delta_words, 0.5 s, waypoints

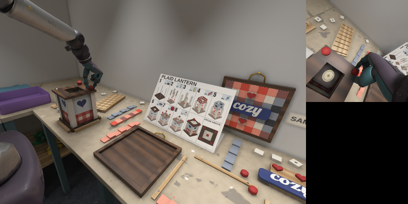R -320 253 731, -16 96 -21, 56 27 78, 12, tips 15 28 124, 16 64 126, 7 45 64, -10 43 57, -22 42 51. Base. Camera 466, 2 41 91, 100 -4 0

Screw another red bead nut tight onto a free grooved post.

R near 1 cw 75 tipright 1 close 12t503507498i501493498m500500499r500500500l500500500 B500500500
